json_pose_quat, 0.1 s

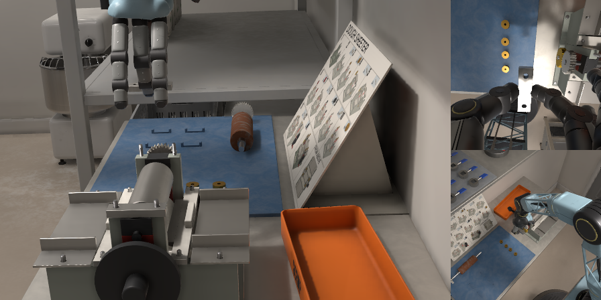R 635 -57 243, 1 1 -100, 9 -100 -1, 14, tips 0 -21 175, 30 94 176, 0 16 178, -30 98 175. Camera 892 -1083 503, -12 93 -35, 99 12 -4
{"arm": {"position": [0.635, -0.057, 0.243], "rotation": [0.003, -0.999, -0.046, -0.006], "gripper": 0.014, "thumb": [0.000, -0.021, 0.175], "index": [0.030, 0.094, 0.176], "middle": [0.000, 0.016, 0.178], "ring": [-0.030, 0.098, 0.175]}}

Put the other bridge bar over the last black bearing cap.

{"arm": {"position": [0.653, -0.115, 0.245], "rotation": [0.003, -0.999, -0.045, -0.003], "gripper": 0.000, "thumb": [0.000, -0.007, 0.170], "index": [0.030, 0.095, 0.176], "middle": [0.000, -0.005, 0.168], "ring": [-0.030, 0.095, 0.176]}}
